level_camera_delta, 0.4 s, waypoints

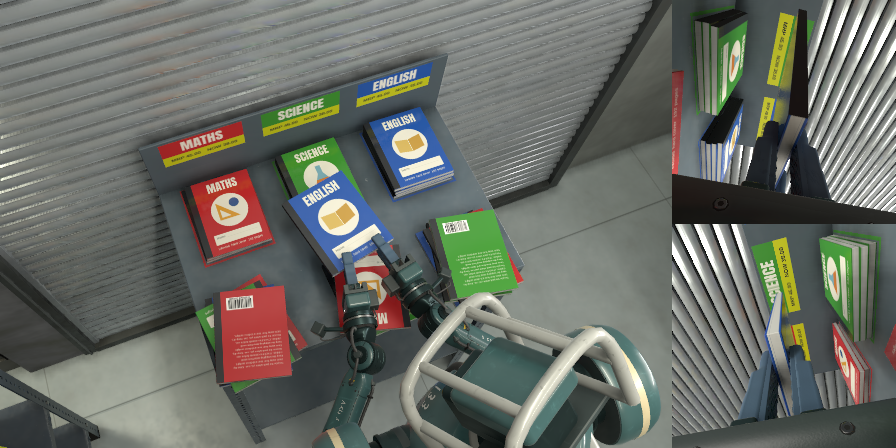R 112 1279 594, -55 0 84, 0 100 0, 12. L 47 1279 553, -18 -1 98, 0 -100 -1, 12. Base. Camera 2302, 2 90 45, 100 -2 0

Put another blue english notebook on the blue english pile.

R500499500500500500488 L500500499500500500528 B500500500
